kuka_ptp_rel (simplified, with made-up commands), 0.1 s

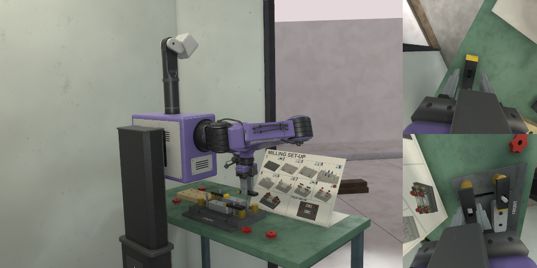R joints 96 42 69 124 -71 -87 -162, 373 -104 122, 0 0 -100, -100 -1 0, 30. L joints 79 18 75 48 -57 -72 -23, 648 133 39, 7 -19 -98, -94 -34 0, 48. Torso joints 822. Base. Camera -893 -1189 613, 67 73 -13, 73 -68 -4

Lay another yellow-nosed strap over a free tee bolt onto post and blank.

R: PTP_REL {A1 -0.01, A2 -0.11, A3 -0.01, A4 -0.13, A5 0.01, A6 0.03, A7 -0.03}
R: GRIP(19.4)
